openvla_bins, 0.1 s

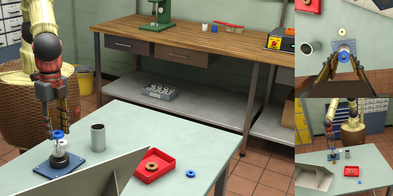R -293 104 1099, -1 91 42, -57 34 -75, 42. Camera 704, 2 -91 -42

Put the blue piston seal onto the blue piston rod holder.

128 128 128 128 128 128 63
